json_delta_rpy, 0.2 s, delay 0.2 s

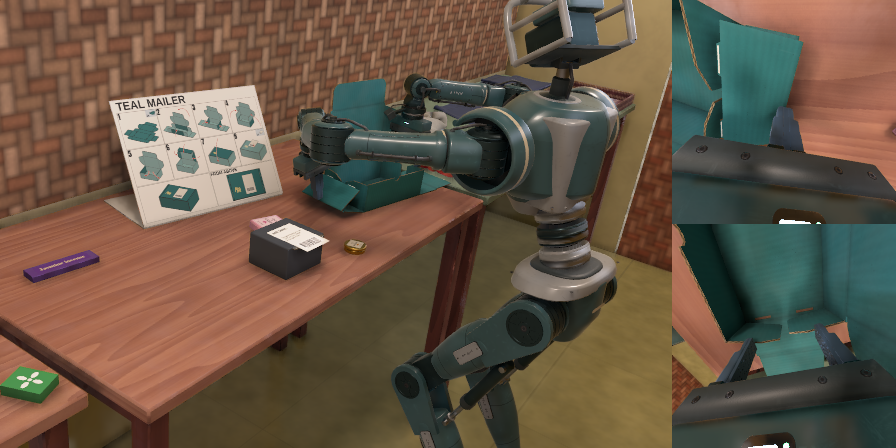R 492 -118 88, 0 3 -100, 100 2 0, 82. L 510 215 41, 0 -23 -97, 2 97 -23, 0. Base. Camera -649 1455 723, 60 -69 -41, -72 -69 10

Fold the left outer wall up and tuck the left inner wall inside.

{"right": {"position": {"x": 0.3, "y": -0.1, "z": -0.5}, "grip": 0.76}, "left": {"position": {"x": -1.0, "y": -14.3, "z": 12.7}, "rotation": {"roll": -2.8, "pitch": -4.4, "yaw": 1.0}, "grip": 0.05}}
